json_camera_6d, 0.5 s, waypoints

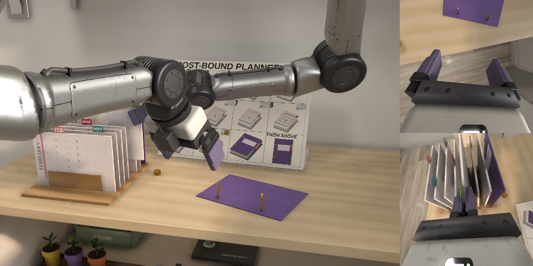R -156 -41 1025, -88 34 34, 25 -29 93, 4. L -14 37 760, 31 68 66, 82 16 -55, 94. Base. Camera 1184, -1 -96 -29
{"right": {"position": [-0.156, -0.041, 1.025], "rotation": [-0.411, -0.896, -0.170, 0.245, -0.288, 0.926], "gripper": 0.004}, "left": {"position": [-0.014, 0.037, 0.760], "rotation": [0.479, -0.717, 0.507, 0.820, 0.160, -0.550], "gripper": 0.094}, "base": [0.000, 0.000, 0.000]}

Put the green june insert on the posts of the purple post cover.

{"right": {"position": [0.039, -0.035, 0.962], "rotation": [-0.246, -0.957, 0.152, 0.333, 0.064, 0.941], "gripper": 0.000}, "left": {"position": [-0.014, 0.037, 0.761], "rotation": [0.480, -0.716, 0.507, 0.820, 0.160, -0.549], "gripper": 0.094}, "base": [0.000, 0.000, 0.000]}
